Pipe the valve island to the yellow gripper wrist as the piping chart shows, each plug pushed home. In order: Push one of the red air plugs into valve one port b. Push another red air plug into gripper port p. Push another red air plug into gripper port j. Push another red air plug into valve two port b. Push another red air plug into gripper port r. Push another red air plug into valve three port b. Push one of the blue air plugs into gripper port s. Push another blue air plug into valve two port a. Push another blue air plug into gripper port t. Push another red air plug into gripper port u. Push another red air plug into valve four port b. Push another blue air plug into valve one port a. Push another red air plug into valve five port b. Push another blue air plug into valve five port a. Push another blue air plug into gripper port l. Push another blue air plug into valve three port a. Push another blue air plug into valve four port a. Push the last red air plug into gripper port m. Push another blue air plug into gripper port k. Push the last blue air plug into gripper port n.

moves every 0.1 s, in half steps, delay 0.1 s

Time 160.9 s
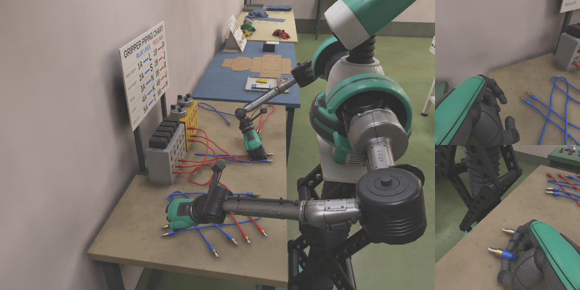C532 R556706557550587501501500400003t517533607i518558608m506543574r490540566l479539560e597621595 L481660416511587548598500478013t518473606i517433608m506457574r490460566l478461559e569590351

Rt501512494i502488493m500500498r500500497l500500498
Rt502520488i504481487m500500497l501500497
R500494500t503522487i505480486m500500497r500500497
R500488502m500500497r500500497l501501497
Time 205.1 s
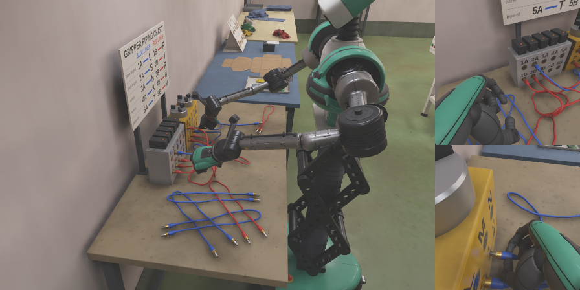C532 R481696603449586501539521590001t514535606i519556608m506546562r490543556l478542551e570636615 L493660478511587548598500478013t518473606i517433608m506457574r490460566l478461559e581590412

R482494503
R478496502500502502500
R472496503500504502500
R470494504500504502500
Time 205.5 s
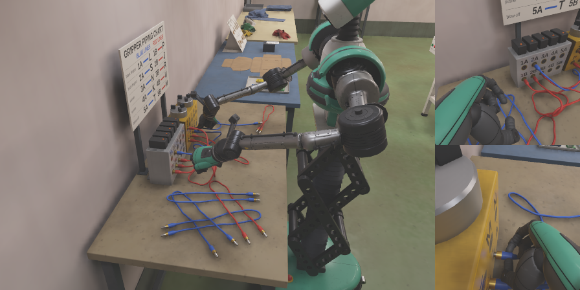C532 R479696604450586502541521589001t513535606i518556608m506546562r490543556l478542551e568635612 L493660478511587548598500478013t518473606i517433608m506457574r490460566l478461559e581590412

R474496503
R482496502
R494496499500496502500
R502496498
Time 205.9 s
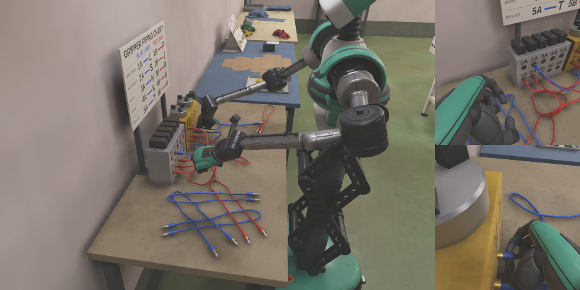C532 R478696604450586503542521588001t512535606i518556609m506546562r490543556l478542551e568635612 L494660478511587548598500478013t518473606i517433608m506457574r490460566l478461559e582590412

R504496497500496500500
R506496497500496500500
hold
hold
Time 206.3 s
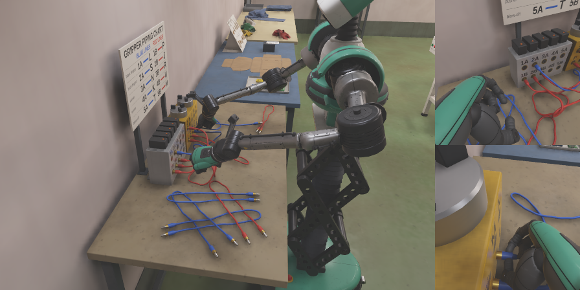C532 R478696604449586501539521590001t514535607i519556609m506546562r490543556l478542551e569636614 L493660478511587548598500478013t518473606i517433608m506457574r490460566l478461559e581590412

Rt507523485i505478484
hold
Rt506521486i504480485m500499501l500500501
Rt505512494i502489492m500499505r499500503l501498502
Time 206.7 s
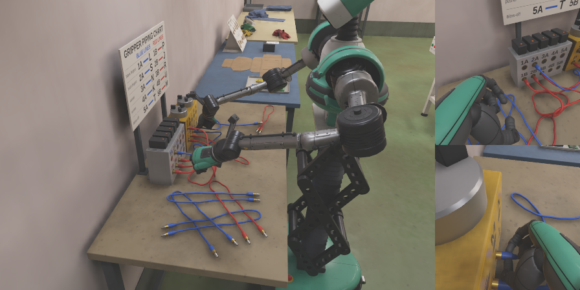C532 R478696604450586501539521590001t514535607i519556609m506545562r490543556l478542551e569636613 L493660478511587548598500478013t518473606i517433608m506457574r490460566l478461559e581590412

Rt504501499i500502498m500498508r500498507l500499504
Rt503495500i497508499m500497509r500498506l500498505
Rt502494500i494508499m500499507r500499505l500499504
Rt501494500i496507499r500499504
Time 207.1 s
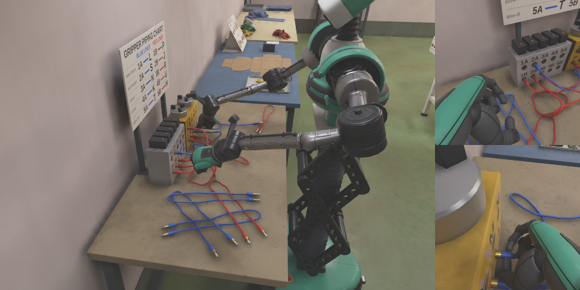C532 R479695604449586501539521590008t517530607i518564608m506542573r490541563l478539556e569636614 L493660478511587548598500478013t518473606i517433608m506457574r490460566l478461559e582590412

Rt501498500i499502500m500501502r500500504l501500502
Rr500500505
Rt500501500i500498500r500500505l500500502
R502498500500498500500l500500502
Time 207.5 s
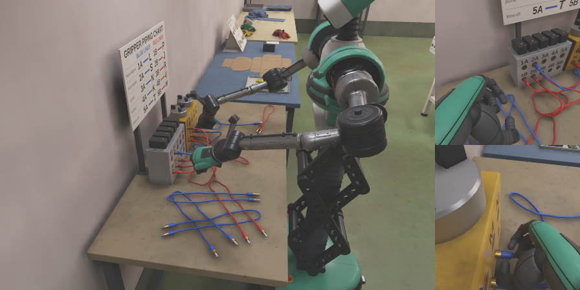C532 R479695604449586501539521590010t518529606i517565608m506543574r490540568l479539558e569636614 L493660478511587548598500478013t518473606i517433608m506457574r490460566l478461559e581590412

R504496499500496502500i500499500
R510492500500490502500r500500501
R520484498501482504500
R534472497501472506500r500500499e541502563
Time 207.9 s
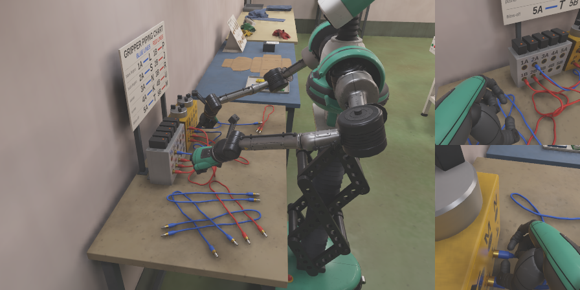C532 R481693603448585498532522592009t518530606i518564608m506543574r490540570l478539560e572637618 L493660478511587548598500478013t518473606i517433608m506457574r490460566l478461559e581590412

R546464495504462507500t500498500i500502500r500500498e552498579
R556458497504454507500e564490587
R567460501503448506500r500500498
R575462508504444501500t500499500r500500498
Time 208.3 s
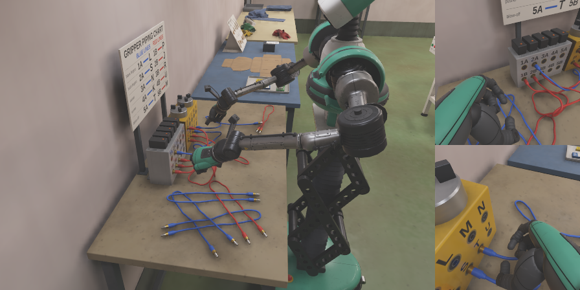C532 R495684602448583480495520598012t518528606i518566608m506543574r490540567l478539560e585635636 L493660478511587548598500478013t518473606i517433608m506457574r490460566l478461559e581590412

R582470514508444498500
R586476522508442498500
R589478525510442500500e593422581
R589480525510442500500
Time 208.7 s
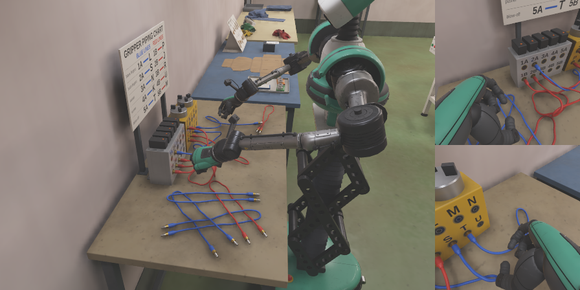C532 R511679605458585468460514591012t518528606i518566608m506543574r490540566l478539560e604623654 L493660478511587548598500478013t518473606i517433608m506457574r490460566l478461559e581590412

R588486523512442498500
R588498523514442497500
R586508524514444497500
R584516524516444497500
